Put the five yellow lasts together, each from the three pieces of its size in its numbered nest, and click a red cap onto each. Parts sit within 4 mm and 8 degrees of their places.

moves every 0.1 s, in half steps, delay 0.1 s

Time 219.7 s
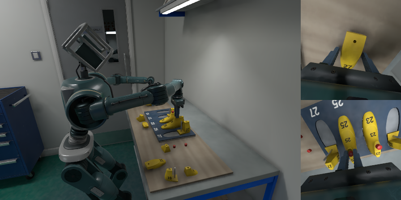C522 R535629489499600500484500599019e502566422 L498647594500600500474500596065e423588598

hold
hold
hold
R500496500 L501496498
R500472496 L503476490
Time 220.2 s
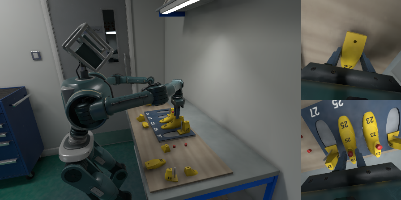C522 R535629489499600500484500599026e502566422 L498647594500600500474500596056e423588598

R497448485 L507456476500502500500
R491446447e495460444 L515454437500514500500e522484494
R485464404500502500513 L522466400500530500500
R481482376500504500500 L528472382500552500500
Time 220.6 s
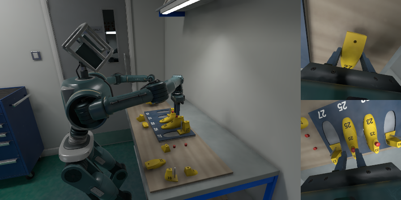C522 R534620484500600500484500599026e502561416 L500641588500600500477500597056e425586597

R478494368500506500500 L527474387500568500500
R477502367499508502500 L526476397500578500500
R477502367499508502500 L522478404500582500500
R477504367499508502500 L523480407498584499500
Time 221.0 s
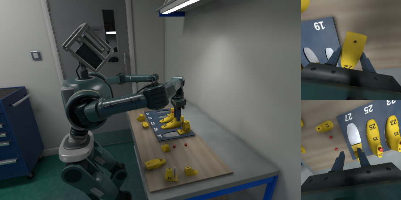C522 R530618458500600500488500599039e498558390 L506635564500600501523499597056e436586593

R477502367499508502500 L522480409498582499500
R478502365499508502500e435514396 L522480409498582499500
R478502365499508502500e426516403 L522480409500582500500
R477502367500510500500 L522480409500582500500
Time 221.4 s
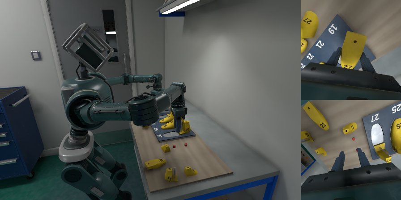C522 R525618430500600500494500600039e486561366 L511631545501600499575500566056e448585586

R477502367498510499500 L522480409500582500500
R477502367497508501500 L522478409498582499500
R477502367499508502500 L522478409498584499500
R477502367499508502500 L522480409500584500500
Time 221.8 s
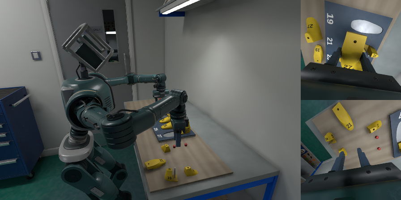C522 R520619402500600500500500600039e468568348 L515627525500600499599500512056e460583575

R477502367497508501500 L522480409500582500500
R478502368497510501500 L523478407498582499500
R478502368499510502500 L522480409498582499500
R478502365499508502500 L522478409500584500500
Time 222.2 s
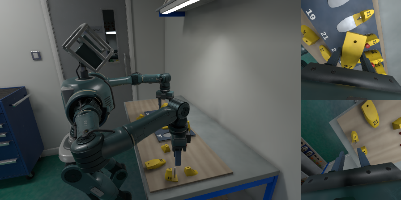C522 R516619375500600500506500600039e451576339 L520623506499600499588500452056e470580561

R477502367498506499500 L524478405500582500500
R477502370498506499500e459528495 L524476396500578500500
R477500374499504502500 L526480390498572499500
R483500401 L526498393498552499500
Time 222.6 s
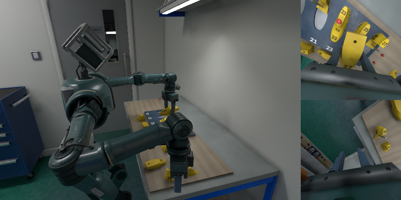C522 R512619350500600501511499599039e439582336 L524619488498600499552500415056e477576541

R487502430 L523518407500530500500
R495500465 L514534443501512498500
R500500488 L506538481
L502526501498500499500
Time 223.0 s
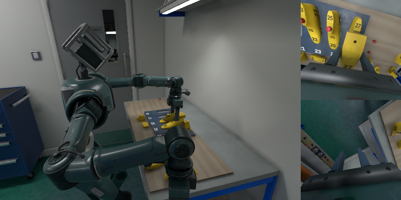C522 R508619331499600501512499599039e436584335 L529619467497600500521500402056e479575520

R502498501 L501510503
hold
hold
L500504500
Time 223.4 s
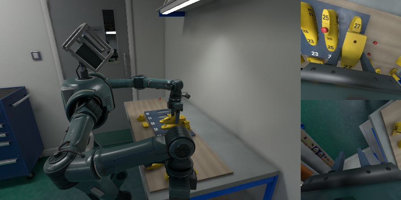C522 R509619331499600500512500599039e436584335 L529624466498600499521500402056e479577521

L500510500499500502500
L501512498
L501512498
L500514500
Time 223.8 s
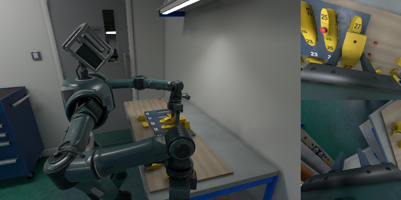C522 R509619331499600500512500599039e436584335 L530626466497600499521499402056e479578521

L499516502
hold
hold
L500500500
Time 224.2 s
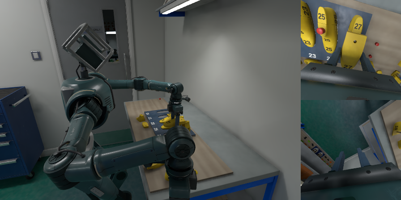C522 R509619331499600500512500599039e436584335 L530629466497600499521499402056e479579521

hold
L500504500
L500522500
L500544500
L500558500
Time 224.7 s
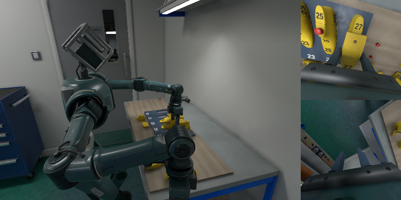C522 R509619331499600500512500599039e436584335 L529632466497600499521500402056e479580521

L500558500
L500548500
L498534499
L500516500
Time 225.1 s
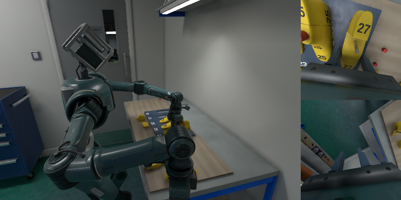C522 R509619331499600500512500599039e436584335 L530643466497600499521500402056e478586521

L500506500500500500513
hold
hold
hold
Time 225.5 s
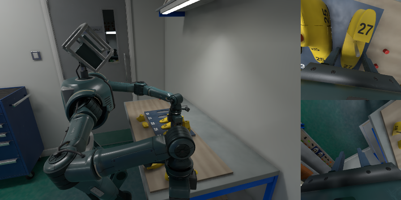C522 R509619331499600500512500599039e436584335 L530645466498600499521500402066e478588521

L498494499
L500470500
L501440503
L501406510
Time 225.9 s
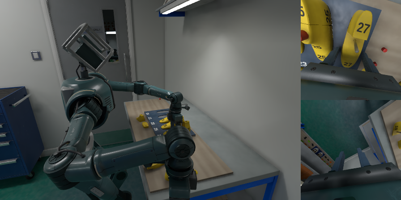C522 R509619331499600500512500599039e436584335 L529641466497600499521499402069e478586521

L502384522
L504396558502494501500
L508426594502486501461
L511464622500476500500
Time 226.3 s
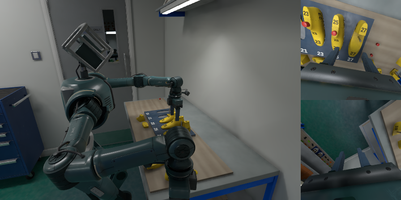C522 R508619331499600500512500599039e436584335 L530619475498600499524500403069e479575526

L512490633500468500500
L512504638500464500500
L512506638501464498500
L513506636501466498500
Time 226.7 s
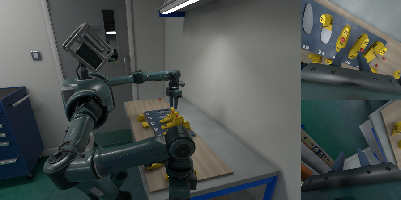C522 R509619331499600500512500599039e436584335 L532617499498600499542499409041e475574546

L513506636502466501500
L513506636502464501500
L513506636503464499500
L513506636501466498500
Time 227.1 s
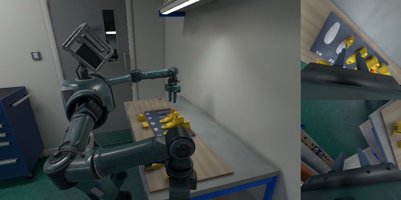C522 R509619331499600500512500599039e436584335 L535618532499600499567500426030e469575562

L513506636501466498500
L513506636502470501500
L511504630502478501500
L508502603501488498500
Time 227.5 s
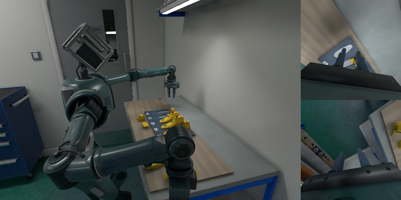C522 R509619331499600500512500599039e436584335 L538619561499600499582500443030e464575569

L508502571501494498500
L505500535
L503500511
hold
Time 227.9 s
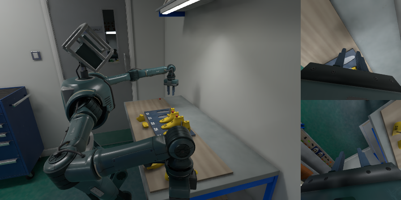C522 R509619331499600500512500599039e436584335 L539620574500600499584500446030e464574569

hold
B499501500
B500505501
B500512503
B501518505
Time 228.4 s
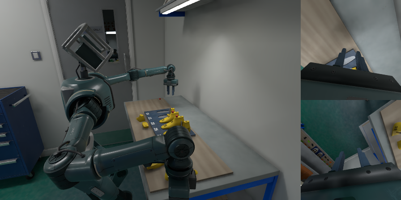C522 R508620332499600501512500599039e436584336 L538619575500600500584500446030e464574570

B501524507
B501528508
B501531508
B501534509
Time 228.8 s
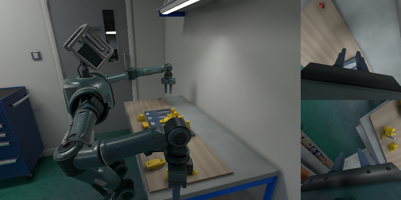C522 R509619345499600500510500600039e437584346 L534620588500600500586500448030e460574580

B501536510
B501537510
B501536509
B501534509
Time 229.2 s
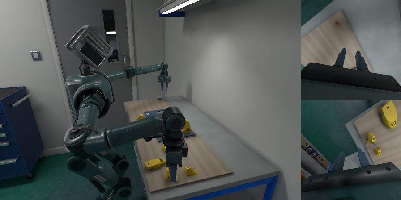C522 R510619363499600500507500600039e437584362 L527620607500600500587500451030e454574597

B501531509
B501528508
B501523506
B500518505
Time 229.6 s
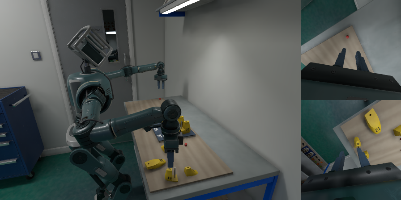C522 R510619378499600500505500600039e437584376 L521620623500600500588500453030e448574611

B500512503
B500506502
hold
hold
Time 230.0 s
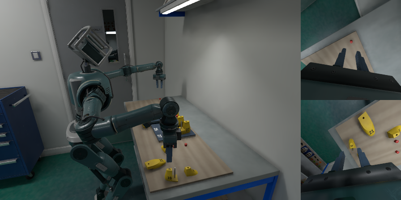C522 R509619384499600500504500600039e437584382 L519620628500600500588500453030e445574617

hold
hold
hold
E488500
E461501
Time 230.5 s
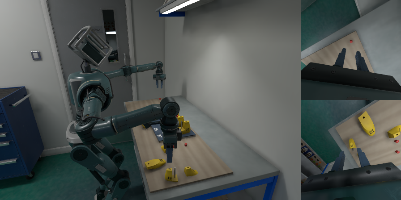C522 R509619383499600500504500600039e437584382 L519620628500600500589500453030e445574617

E427503
E400504
E389504
E398504
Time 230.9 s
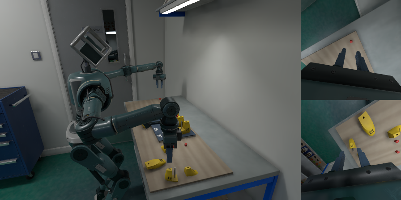C522 R509619383499600500504500600039e437584382 L519620628500600500589500453030e445574617

E427503
hold
hold
hold
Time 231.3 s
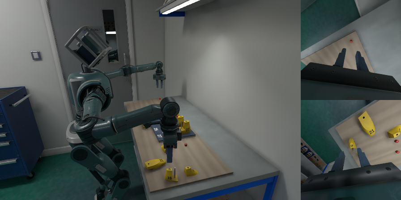C522 R509619383499600500504500600039e437584382 L519620628500600500589500453030e445574617

hold
hold
hold
R500504500
R502524502
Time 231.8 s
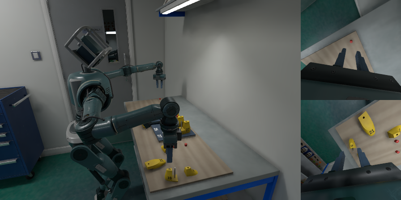C522 R509619383499600500504500600039e437584382 L519620628500600500589500453030e445574617

R504548506
R504570504500500498500
R502578502
R502564502
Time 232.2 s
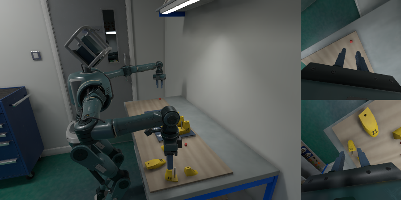C522 R510631384500600500504500600039e436584382 L519620628500600500589500453030e445574617

R502542502500498500471
R500520500
hold
hold
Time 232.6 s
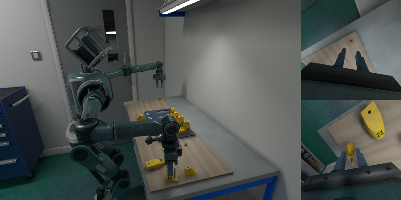C522 R510638384500600500503500600026e435584382 L519620628500600500589500453030e445574617

hold
hold
R500494500 L500504500
R500472502 L500522500
R502446510 L500544502
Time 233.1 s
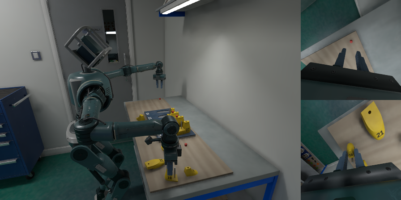C522 R510638384500600500503500600021e435584381 L519620628500600500589500453030e445574617

R507426540500494500500 L500572502
R511422574500486500500 L502588502
R514446604500470500500 L502580502
R516472622500454500500 L502556502
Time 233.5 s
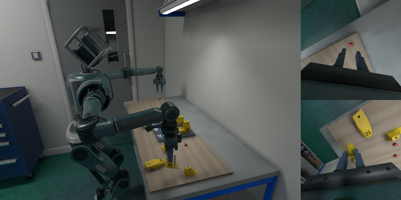C522 R511624392500600500498500600021e438583382 L519633628500600500589500453030e445581618

R516488628500436500500 L500526500
R516490626500424500500 L500508500
R516490624502418500500
R516490622502416500500e565464531 Le502500500
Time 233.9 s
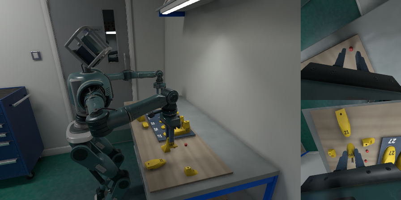C522 R514620418500600499456501590021e448578385 L519641628500600500589500453030e445584617

R516492620500416500500
R516490620500418500500
R514492620502418500500
R516490620502416500500
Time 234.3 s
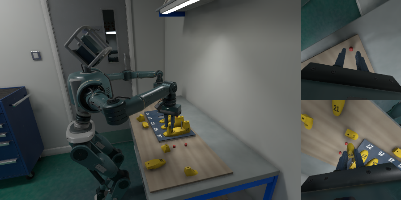C522 R518618444500600500412500548021e463570393 L519641628500600500589500453030e445584617

R516490620500416500500e569464567
R514490620500416500500
R514488620500416500500
R514490620502416500500
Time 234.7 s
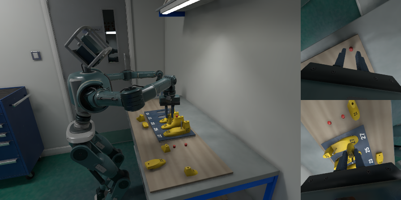C522 R520616469500600500401500488021e478563407 L519641628500600500589500453030e445584617

R516492618502418500500
R516492618502416500500e548486597
R516490620500416498500
R514490620500416498500
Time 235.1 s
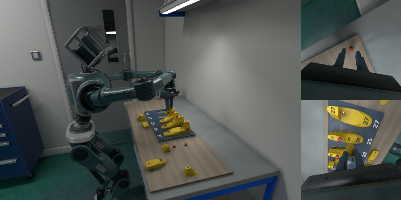C522 R523615491499600500421499439021e490560427 L519641628500600500589500453030e445584617

R514490618500416500500
R516490618500418500500
R516490624502422498500
R516494628500432498500
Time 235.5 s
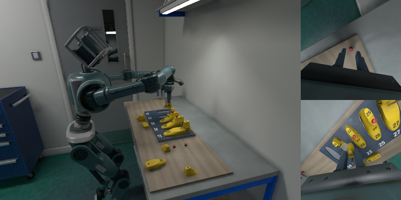C522 R527612519498600500478499402021e496560451 L519641628500600500589500453030e445584617

R516514624500448498500
R514540612500462498500
R511570578500480498500
R509588544500492498500
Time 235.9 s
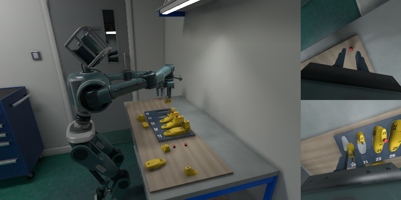C522 R529616545498600499518500402021e494564480 L519641629500600500589500453030e445584617

R506576516
R504552502
R502522498
hold
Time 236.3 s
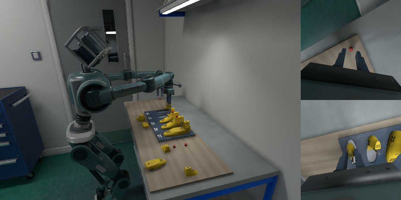C522 R530630551499600499522500402021e492573487 L519641628500600500589500453030e445584617

hold
R502500498
hold
R502506500
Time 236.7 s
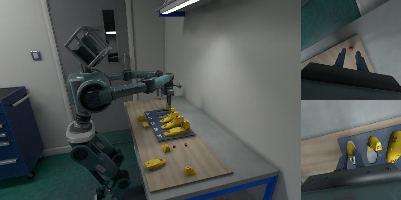C522 R530631551499600500522500402021e492573487 L519641628500600500589500453030e445584617

R502518500500500502500
R502524500
R502524500
R500514500
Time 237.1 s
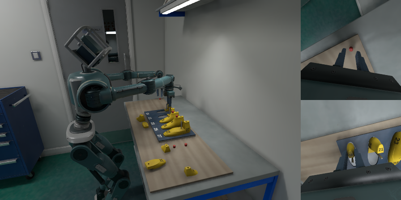C522 R531635551498600500522500402021e492575487 L519641628500600500589500453030e445584617

R500506500
R500502500500500500513
hold
hold
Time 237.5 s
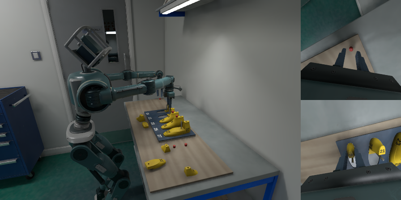C522 R531636551498600500522500402027e492576487 L519641628500600500589500453030e445584617

hold
R500484500
R498458498
R486442484502508500500
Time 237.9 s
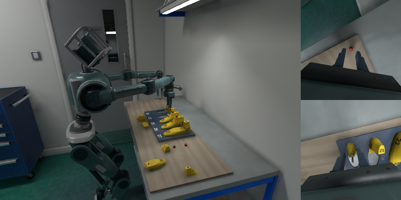C522 R531634551498600500522500402034e492576487 L519641628500600500589500453030e445584617

R461442459502524500500e521448422
R445456437500542500512e522454402
R433486427500562500500e516468392
R429512425500578502500
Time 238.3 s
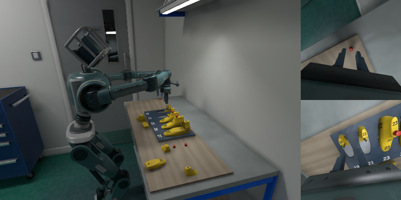C522 R522624542499600500500500400039e496566474 L519641628500600500588500453030e445584617

R429522423500584502500
R429522423500586502500
R429522423500586500500
R427524423500586502500
